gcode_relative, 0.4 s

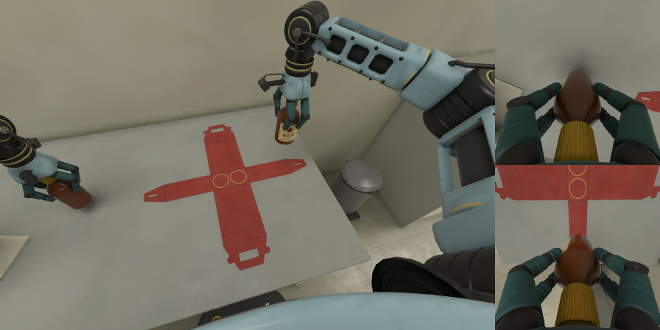R 522 -239 1036, -1 0 -100, 100 1 -1, 42, tips 19 -29 130, 19 30 130, -19 32 131, -19 -31 131. L 539 415 907, 0 1 -100, 21 -98 -1, 43, tips 19 29 130, 19 -30 131, -19 -31 131, -19 31 131. Base. Camera 128 -18 1391, 59 -16 -79, -25 -97 0

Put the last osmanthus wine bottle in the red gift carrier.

T1 G91 G1 X0.2 Y48.9 Z-41.9 A0.0 B0.0 C0.0 S27.7
T2 G91 G1 X-6.3 Y-90.4 Z-0.4 A0.1 B-0.1 C26.0 S28.0
